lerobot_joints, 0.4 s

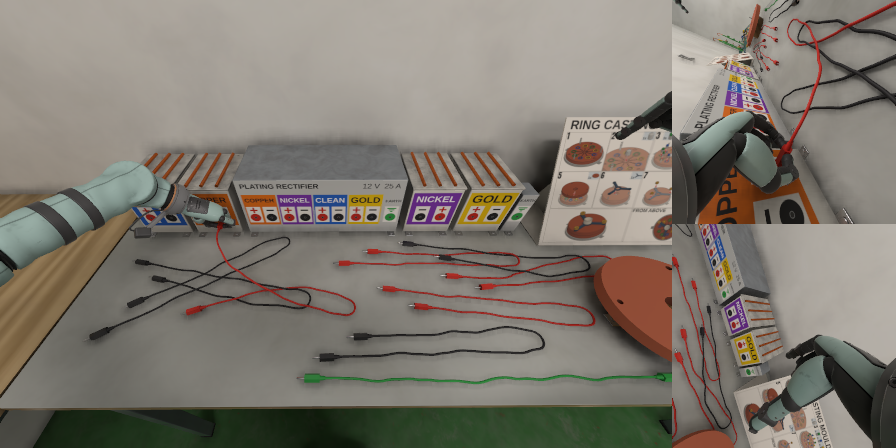R joints 113 111 -74 111 122 -86 28, 470 -410 343, 11 -27 -96, 93 36 0, 61, tips 13 -11 103, 13 89 104, 5 37 63. L joints 68 65 -59 74 134 -62 -70, 623 280 48, 36 1 -93, -3 100 0, 2, tips 14 -29 90, 16 -48 91, 5 -38 52. Torso joints 188. Base. Head 0 34. Camera 183 -1 507, 70 0 -72, 0 -100 0
{"right_j1.pos": 112.6, "right_j2.pos": 110.5, "right_j3.pos": -74.4, "right_j4.pos": 111.3, "right_j5.pos": 121.9, "right_j6.pos": -86.4, "right_j7.pos": 27.6, "right_grip.pos": 75, "right_thumb_x.pos": 12.8, "right_thumb_y.pos": -10.6, "right_thumb_z.pos": 103.2, "right_index_x.pos": 13.0, "right_index_y.pos": 88.9, "right_index_z.pos": 103.9, "right_middle_x.pos": 5.0, "right_middle_y.pos": 36.8, "right_middle_z.pos": 62.5, "left_j1.pos": 67.9, "left_j2.pos": 65.4, "left_j3.pos": -59.2, "left_j4.pos": 73.8, "left_j5.pos": 133.5, "left_j6.pos": -61.7, "left_j7.pos": -69.9, "left_grip.pos": 2, "left_thumb_x.pos": 13.8, "left_thumb_y.pos": -29.0, "left_thumb_z.pos": 90.1, "left_index_x.pos": 15.9, "left_index_y.pos": -47.8, "left_index_z.pos": 91.3, "left_middle_x.pos": 5.3, "left_middle_y.pos": -38.5, "left_middle_z.pos": 52.3, "t1.pos": 187.6, "forward.pos": 0.0, "left.pos": 0.0, "turn_left.pos": 0.0, "pan.pos": 0.0, "tilt.pos": 34.4}

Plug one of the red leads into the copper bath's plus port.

{"right_j1.pos": 112.5, "right_j2.pos": 110.2, "right_j3.pos": -74.5, "right_j4.pos": 111.1, "right_j5.pos": 121.7, "right_j6.pos": -86.3, "right_j7.pos": 27.6, "right_grip.pos": 75, "right_thumb_x.pos": 12.6, "right_thumb_y.pos": -10.3, "right_thumb_z.pos": 103.3, "right_index_x.pos": 13.4, "right_index_y.pos": 89.0, "right_index_z.pos": 104.2, "right_middle_x.pos": 4.8, "right_middle_y.pos": 36.4, "right_middle_z.pos": 63.2, "left_j1.pos": 69.1, "left_j2.pos": 62.7, "left_j3.pos": -58.9, "left_j4.pos": 68.8, "left_j5.pos": 134.4, "left_j6.pos": -63.7, "left_j7.pos": -71.2, "left_grip.pos": 0, "left_thumb_x.pos": 18.7, "left_thumb_y.pos": -56.7, "left_thumb_z.pos": 69.1, "left_index_x.pos": 22.0, "left_index_y.pos": -22.7, "left_index_z.pos": 65.3, "left_middle_x.pos": 5.4, "left_middle_y.pos": -38.4, "left_middle_z.pos": 52.4, "t1.pos": 187.7, "forward.pos": 0.2, "left.pos": 0.0, "turn_left.pos": 0.0, "pan.pos": 0.1, "tilt.pos": 34.4}
